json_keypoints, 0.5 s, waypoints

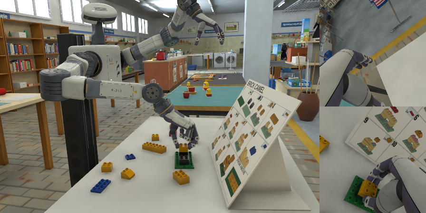R 570 -424 47, 0 1 -100, 99 16 0, 26, tips 15 25 124, 23 66 125, 6 66 125, -11 43 56, -22 42 51. L 629 -10 409, 0 0 -100, -100 0 0, 96, tips 15 12 123, 21 -106 124, 4 -106 125, -13 -107 122, -28 -104 102. Base. Camera 715 -1287 383, -25 94 -22, 97 25 -4
{"right": {"points": [569.7, -425.2, 166.9, 547.2, -427.8, 46.8, 592.9, -420.2, 47.0], "thumb": [14.7, 24.8, 124.0], "index": [23.5, 65.8, 125.1], "middle": [6.2, 66.4, 124.6], "ring": [-10.5, 42.9, 55.8], "little": [-22.0, 41.8, 51.0]}, "left": {"points": [628.9, -10.2, 528.6, 570.9, -10.3, 408.6, 686.9, -10.2, 408.7], "thumb": [15.1, 12.0, 123.1], "index": [21.1, -105.7, 124.2], "middle": [4.0, -106.2, 125.3], "ring": [-12.5, -106.9, 121.5], "little": [-28.1, -104.4, 102.2]}, "base": [0.0, 0.0, 0.000]}

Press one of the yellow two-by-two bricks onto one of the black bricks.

{"right": {"points": [569.5, -421.3, 179.2, 537.0, -425.5, 59.1, 602.1, -414.7, 59.3], "thumb": [14.6, 15.9, 124.0], "index": [23.6, 76.0, 125.1], "middle": [6.1, 76.6, 124.6], "ring": [-10.5, 41.9, 59.8], "little": [-21.0, 38.8, 54.0]}, "left": {"points": [629.5, -10.7, 528.5, 571.5, -10.7, 408.5, 687.5, -10.7, 408.5]}}
